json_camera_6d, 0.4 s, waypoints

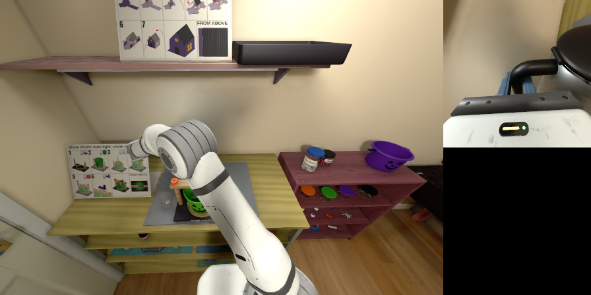R -207 -63 751, 51 -33 80, 32 93 18, 23. Base. Camera 728, 0 -79 -61
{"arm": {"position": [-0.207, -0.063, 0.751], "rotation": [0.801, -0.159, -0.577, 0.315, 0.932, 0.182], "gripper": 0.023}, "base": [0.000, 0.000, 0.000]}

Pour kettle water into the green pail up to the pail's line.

{"arm": {"position": [-0.198, -0.068, 0.731], "rotation": [0.824, -0.084, -0.560, 0.274, 0.925, 0.264], "gripper": 0.010}, "base": [0.000, 0.000, 0.000]}
